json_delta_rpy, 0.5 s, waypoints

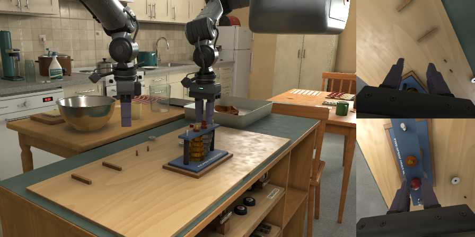R 285 -29 157, 0 0 -100, 100 -1 0, 27. L 428 191 177, 0 0 -100, 70 -72 0, 48. Base. Camera -235 882 425, 55 -80 -25, -82 -57 1

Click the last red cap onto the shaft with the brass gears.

{"right": {"position": {"x": 44.4, "y": -56.7, "z": 15.6}, "rotation": {"roll": 0.1, "pitch": -0.2, "yaw": 0.0}, "grip": 0.40}, "left": {"position": {"x": 0.4, "y": -0.2, "z": 0.3}}, "base": {"forward": -0.5, "left": -0.1, "turn_left": 0.0}}
